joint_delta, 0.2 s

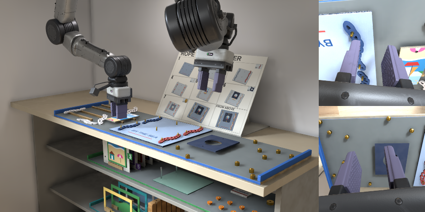R joints -39 33 -10 140 24 -107 22, 106 -282 217, -26 -4 -97, -17 99 0, 36. L joints 7 38 -86 112 9 -74 71, 113 140 62, 0 0 -100, 23 97 0, 34. Torso joints 685. Base. Camera -747 -977 415, 67 71 -22, 72 -69 0

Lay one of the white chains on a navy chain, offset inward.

R501500499500499499500500 L495592499525503567478500 B500500500
